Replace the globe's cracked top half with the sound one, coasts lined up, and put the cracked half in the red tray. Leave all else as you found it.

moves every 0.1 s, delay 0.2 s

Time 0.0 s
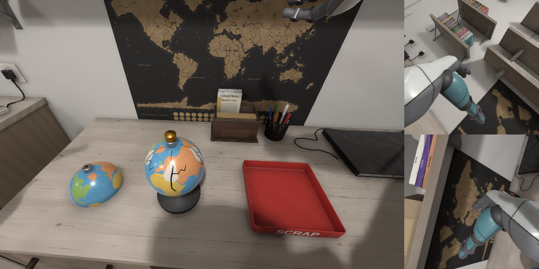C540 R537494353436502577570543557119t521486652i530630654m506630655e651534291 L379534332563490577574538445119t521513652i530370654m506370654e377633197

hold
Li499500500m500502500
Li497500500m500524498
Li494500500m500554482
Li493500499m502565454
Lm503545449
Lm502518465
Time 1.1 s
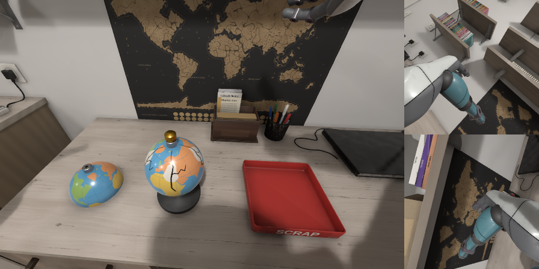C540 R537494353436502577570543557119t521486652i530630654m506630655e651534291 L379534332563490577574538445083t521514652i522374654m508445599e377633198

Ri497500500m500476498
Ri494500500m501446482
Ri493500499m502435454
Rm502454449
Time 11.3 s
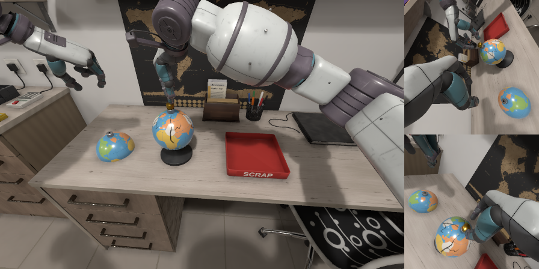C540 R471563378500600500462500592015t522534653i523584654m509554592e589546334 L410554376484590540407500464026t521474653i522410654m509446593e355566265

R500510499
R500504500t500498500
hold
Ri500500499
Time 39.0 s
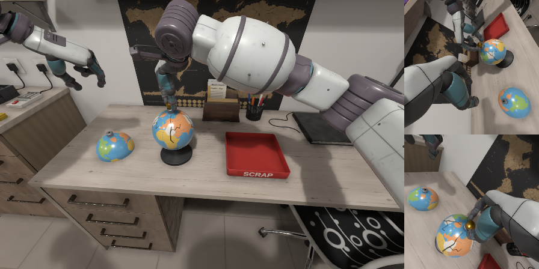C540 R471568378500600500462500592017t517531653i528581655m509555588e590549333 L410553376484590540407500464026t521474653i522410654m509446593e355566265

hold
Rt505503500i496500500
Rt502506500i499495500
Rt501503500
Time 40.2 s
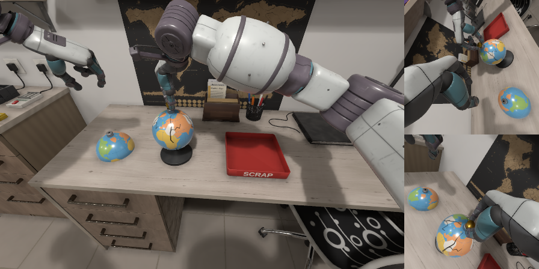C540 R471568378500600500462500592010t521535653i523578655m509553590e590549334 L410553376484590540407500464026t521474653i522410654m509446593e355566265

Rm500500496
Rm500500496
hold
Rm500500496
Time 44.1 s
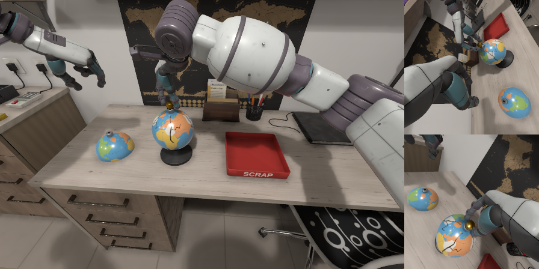C540 R471568378500600500462500592006t505539654i540575655m509554588e590549333 L410553376484590540407500464026t521474653i522410654m509446593e355566265

Rt507506499i496493499
Rt503514498i501487498
Rt501516497i502485497
Rt498514497
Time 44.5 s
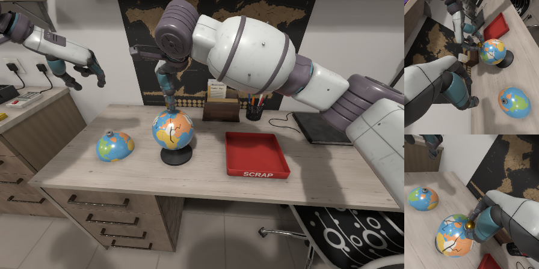C540 R471568378500600500462500592014t522533653i524579654m509554588e590549333 L410553376484590540407500464026t521474653i522410654m509446593e355566265

Rt497514496i503486496
Rt496515497i504486496
Rt496516497i505485496
Rt496518497i505485496
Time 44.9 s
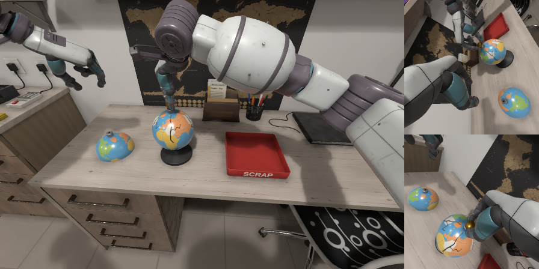C540 R471568378500600500462500592011t520535653i524577655m509554588e590549333 L410553376484590540407500464026t521474653i522410654m509446593e355566265

Rt497519497i504484496
Rt499519497i503484495
Rt501519498i501484496
Rt503518498i499484496
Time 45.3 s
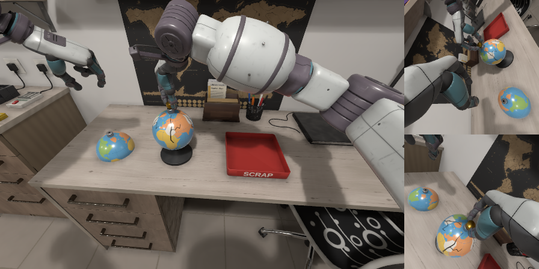C540 R470568378500600500462500592007t511537654i532574655m509554588e590548334 L410553376484590540407500464026t521474653i522410654m509446593e355566265

Rt496503500i504499500
Rt495500499i505502499
Rt497498500i503504500
Rt503494500i497508500
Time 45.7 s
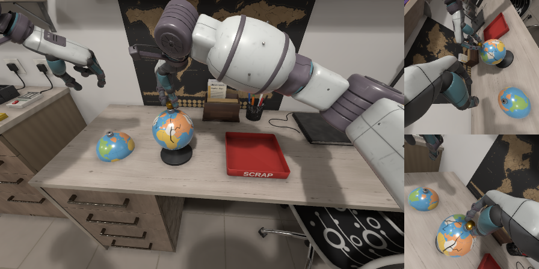C540 R470568378500600500462500592000t505542654i539569655m509554588e590548334 L410553376484590540407500464026t521474653i522410654m509446593e355566266

Rt512490500i489510500
Rt517490500i483509500
Rt515494499i486504500
Rt509502499i493496499
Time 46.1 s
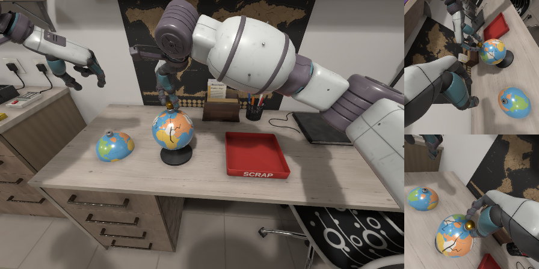C540 R471568378500600500462500592009t507537654i537578655m509554588e590549333 L410553376484590540407500464026t521474653i522410654m509446593e355566265

Rt504511498i499488498
Rt502516497i502485497
Rt498515497i502486497
hold
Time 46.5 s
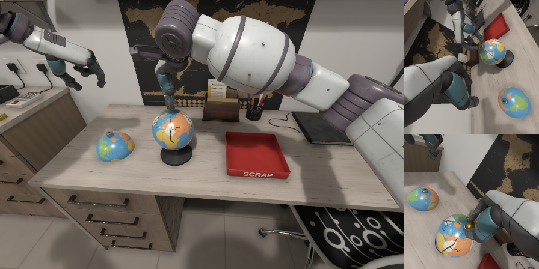C540 R471568378500600500462500592012t522534653i523578654m509554588e590549333 L410553376484590540407500464026t521474653i522410654m509446593e355566265

Rt497515497i504486496
Rt497516497i505486496
Rt497517497i506485496
Rt497518497i505484496
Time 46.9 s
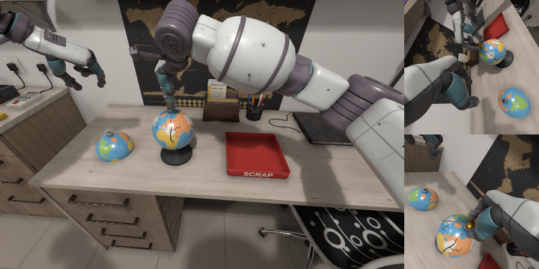C540 R471568378500600500462500592011t519535653i525577655m509554588e590549333 L410553376484590540407500464026t521474653i522410654m509446593e355566265

Rt498519497i503484495
Rt500519498i501484496
Rt502518498i499484496
Rt497504500i504497500
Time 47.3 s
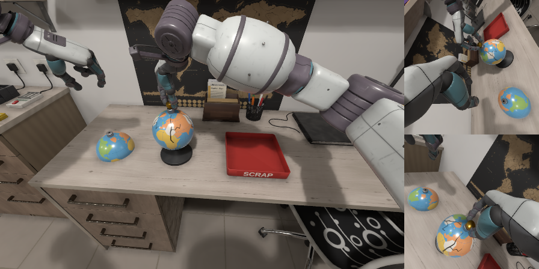C540 R470568378500600500462500592005t510539654i534573655m509554588e590548334 L410553376484590540407500464026t521474653i522410654m509446593e355566265

Rt496501499i505501499
Rt496499499i504503499
Rt500496500i499506500
Rt508491500i492509500
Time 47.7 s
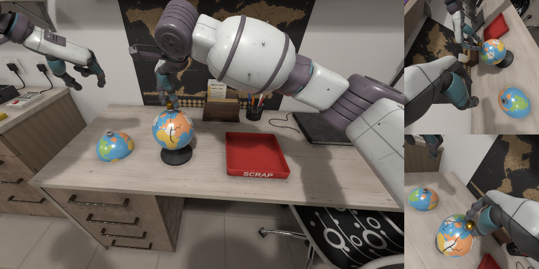C540 R471568378500600500462500592000t504542654i540570655m509554588e590548334 L410553376484590540407500464026t521474653i522410654m509446593e355566265

Rt516490500i485509500
Rt517492500i484507500
Rt512499500i491500500
Rt506508499i497492499
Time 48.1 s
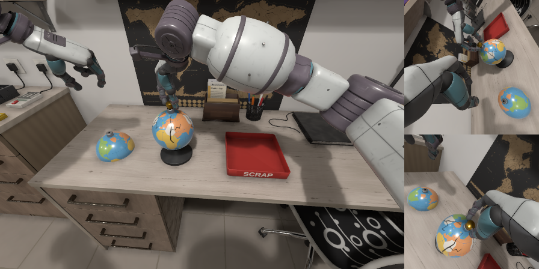C540 R471568378500600500462500592012t511535653i533580655m509554588e590549333 L410553376484590540407500464026t521474653i522410654m509446593e355566265

Rt502515497i501485497
Rt498515497i502485497
hold
Rt497515497i503486496
